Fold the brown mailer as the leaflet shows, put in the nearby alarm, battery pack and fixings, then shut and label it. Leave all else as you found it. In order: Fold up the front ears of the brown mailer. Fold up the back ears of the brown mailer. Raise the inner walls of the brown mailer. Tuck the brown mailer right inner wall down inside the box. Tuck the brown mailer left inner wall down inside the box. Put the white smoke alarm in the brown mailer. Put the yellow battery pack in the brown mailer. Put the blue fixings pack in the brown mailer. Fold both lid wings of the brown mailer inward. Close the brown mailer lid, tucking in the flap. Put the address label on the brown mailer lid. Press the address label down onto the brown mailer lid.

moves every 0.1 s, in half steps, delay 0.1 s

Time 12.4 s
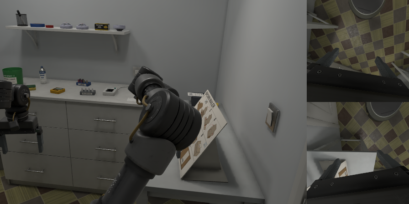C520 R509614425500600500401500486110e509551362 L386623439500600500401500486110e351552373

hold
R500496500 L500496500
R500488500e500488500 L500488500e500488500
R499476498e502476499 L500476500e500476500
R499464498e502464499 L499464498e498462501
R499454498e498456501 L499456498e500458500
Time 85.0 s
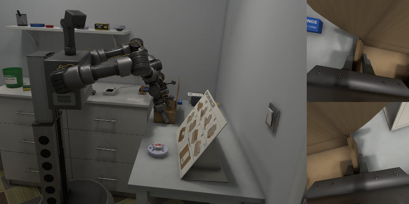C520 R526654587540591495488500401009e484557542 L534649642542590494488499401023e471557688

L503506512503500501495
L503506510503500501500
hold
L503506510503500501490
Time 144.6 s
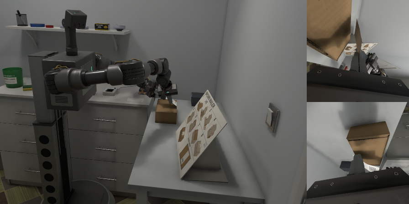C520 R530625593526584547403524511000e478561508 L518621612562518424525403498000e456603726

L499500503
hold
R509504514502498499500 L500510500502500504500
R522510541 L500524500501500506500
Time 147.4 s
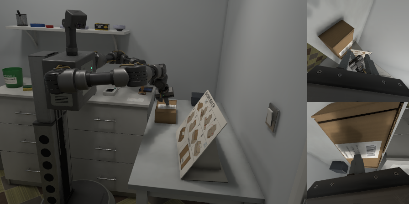C520 R526634614525584548403524508000e482569526 L520616659557532424545411496040e428586746

R457514503e500502491
R478534500 L501500497
R495534498
R502520499
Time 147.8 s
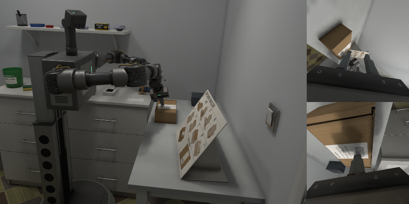C520 R519637614525584548403525508000e481568524 L521614662557532424545411496040e427585747

hold
hold
hold
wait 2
L503502501
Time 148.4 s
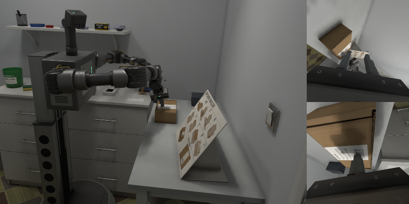C520 R519638614525584548403525508000e482570523 L521615662557532424545411496040e427585747

hold
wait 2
R500464496
R499426485500500500540
R494412454
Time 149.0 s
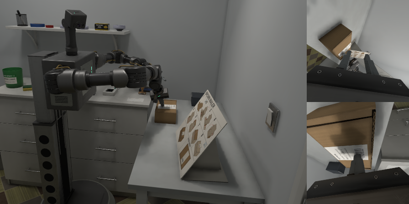C520 R519636614525584548403524508000e481569523 L521615662557532424545411496040e427585747

R485434423e483454424
R484450401e479462410
R486458396
R484462397
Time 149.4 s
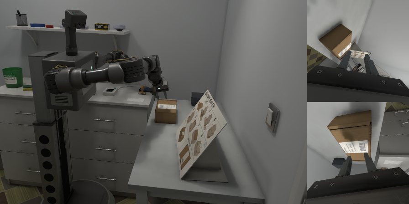C520 R517622601526584548404525508040e478559510 L521615662557532424545411496040e427585747

R484462397
R482460398
R484462401
R489476435
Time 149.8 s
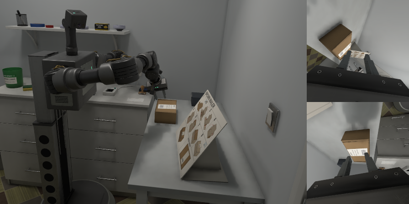C520 R514614581526584548404525508040e471556490 L521615662557532424545411496040e427585747

hold
L501502502
hold
hold
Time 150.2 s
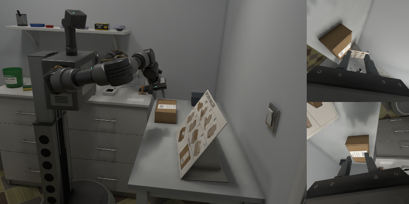C520 R512611572526584548403525508040e467555484 L521615662557532424545411496040e427585747

hold
R498500496
R498498496
hold
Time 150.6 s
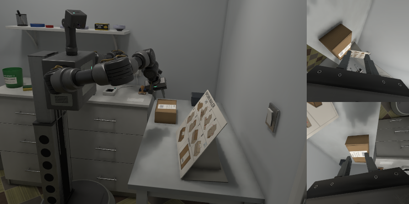C520 R512611572525584548403525508040e467555484 L521615662557532424545411496040e427585747

hold
hold
hold
hold
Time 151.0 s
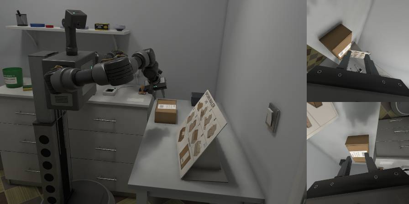C520 R512610572525584548403525508040e467554483 L521615662557532424545411496040e427585747

hold
hold
hold
hold
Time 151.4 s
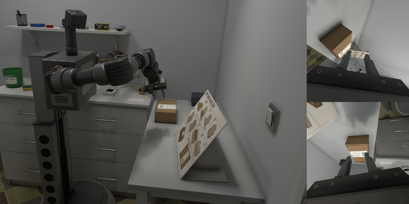C520 R512610572525584548403525508040e467554483 L521615662557532424545411496040e427585747

hold
hold
hold
